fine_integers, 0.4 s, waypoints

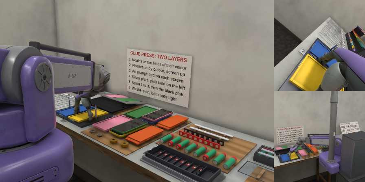R 497 375 828, 3 2 -100, 2 100 2, 90, tips 15 -7 122, 24 98 121, 6 98 123, -8 30 70, -17 31 61. Base. Camera -128 -519 1237, 71 65 -27, 68 -73 2
49744,37507,82836,345,31149,320,9004,1482,-715,12217,2383,9750,12103,614,9829,12311,-822,2957,6986,-1736,3093,6113,0,0,0

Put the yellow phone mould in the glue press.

50066,37478,83560,106,30632,2116,8900,1483,-510,12218,2381,9847,12103,613,9965,12300,-866,3121,7540,-1767,3172,6952,3,-1,-2
